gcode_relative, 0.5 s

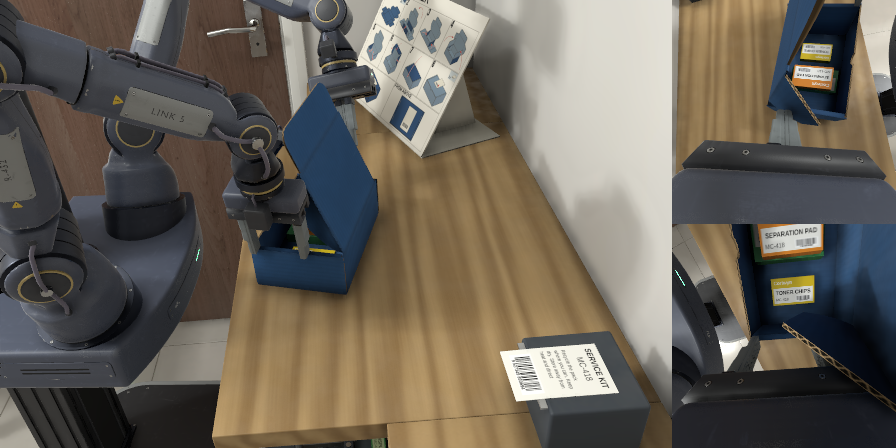R 376 -109 935, 3 15 -99, 98 -20 0, 70. L 479 133 987, 12 -55 -83, -98 9 -20, 0. Base. Camera 562 -882 1507, -10 82 -56, 99 6 -8

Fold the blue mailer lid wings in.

T1 G91 G1 X-0.2 Y0.1 Z0.1
T2 G91 G1 X-18.8 Y-17.3 Z1.7 A2.9 B-8.4 C4.9 S5.0
